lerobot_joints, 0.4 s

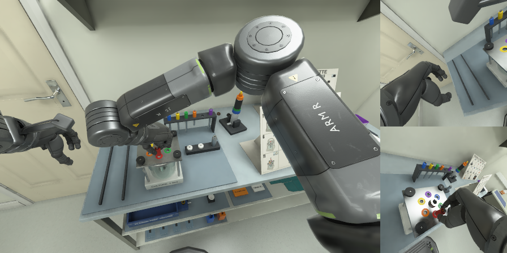R joints 116 -1 -109 99 -90 99 -36, 410 17 1018, 0 -2 -100, 64 -77 1, 4, tips 15 33 124, 16 60 125, 7 45 63, -10 43 56, -22 41 51. L joints 132 64 -122 131 70 -70 74, 415 254 1056, 1 0 -100, -100 -8 -1, 40, tips 15 -19 124, 24 -74 126, 6 -74 125, -10 -40 66, -21 -39 59. Torso joints 308. Base. Head -13 41. Camera 89 -16 1405, 71 -16 -68, -22 -98 1
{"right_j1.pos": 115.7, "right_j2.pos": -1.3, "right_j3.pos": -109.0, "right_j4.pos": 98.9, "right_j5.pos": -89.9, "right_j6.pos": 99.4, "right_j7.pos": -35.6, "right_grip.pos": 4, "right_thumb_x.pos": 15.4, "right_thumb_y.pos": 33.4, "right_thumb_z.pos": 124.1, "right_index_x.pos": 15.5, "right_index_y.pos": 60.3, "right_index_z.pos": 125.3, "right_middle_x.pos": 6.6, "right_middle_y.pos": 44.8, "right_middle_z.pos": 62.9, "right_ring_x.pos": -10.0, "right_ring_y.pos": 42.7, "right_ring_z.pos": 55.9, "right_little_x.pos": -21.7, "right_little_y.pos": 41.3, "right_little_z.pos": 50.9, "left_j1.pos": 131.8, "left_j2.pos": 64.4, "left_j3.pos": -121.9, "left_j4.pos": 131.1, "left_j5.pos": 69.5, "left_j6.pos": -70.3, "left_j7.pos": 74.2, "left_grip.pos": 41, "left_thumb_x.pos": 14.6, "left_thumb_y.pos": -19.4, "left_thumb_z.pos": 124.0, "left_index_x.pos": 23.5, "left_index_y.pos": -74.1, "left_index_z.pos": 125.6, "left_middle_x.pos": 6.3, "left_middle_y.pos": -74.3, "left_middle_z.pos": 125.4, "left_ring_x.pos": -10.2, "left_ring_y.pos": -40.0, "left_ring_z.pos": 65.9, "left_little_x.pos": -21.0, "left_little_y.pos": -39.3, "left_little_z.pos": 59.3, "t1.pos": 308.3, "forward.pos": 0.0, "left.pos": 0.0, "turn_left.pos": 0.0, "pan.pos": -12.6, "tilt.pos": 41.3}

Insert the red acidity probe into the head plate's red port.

{"right_j1.pos": 113.8, "right_j2.pos": -1.4, "right_j3.pos": -108.6, "right_j4.pos": 99.0, "right_j5.pos": -91.8, "right_j6.pos": 100.3, "right_j7.pos": -34.7, "right_grip.pos": 0, "right_thumb_x.pos": 16.8, "right_thumb_y.pos": 47.6, "right_thumb_z.pos": 119.4, "right_index_x.pos": 17.9, "right_index_y.pos": 46.7, "right_index_z.pos": 120.4, "right_middle_x.pos": 6.6, "right_middle_y.pos": 44.3, "right_middle_z.pos": 63.1, "right_ring_x.pos": -10.1, "right_ring_y.pos": 43.0, "right_ring_z.pos": 55.7, "right_little_x.pos": -21.3, "right_little_y.pos": 41.3, "right_little_z.pos": 50.9, "left_j1.pos": 131.8, "left_j2.pos": 64.4, "left_j3.pos": -121.9, "left_j4.pos": 131.1, "left_j5.pos": 69.6, "left_j6.pos": -70.4, "left_j7.pos": 74.2, "left_grip.pos": 41, "left_thumb_x.pos": 14.7, "left_thumb_y.pos": -19.1, "left_thumb_z.pos": 124.0, "left_index_x.pos": 23.5, "left_index_y.pos": -74.1, "left_index_z.pos": 125.6, "left_middle_x.pos": 6.3, "left_middle_y.pos": -74.3, "left_middle_z.pos": 125.3, "left_ring_x.pos": -10.3, "left_ring_y.pos": -40.4, "left_ring_z.pos": 65.5, "left_little_x.pos": -20.7, "left_little_y.pos": -39.4, "left_little_z.pos": 59.2, "t1.pos": 307.9, "forward.pos": 0.0, "left.pos": 0.0, "turn_left.pos": 0.0, "pan.pos": -12.5, "tilt.pos": 41.3}
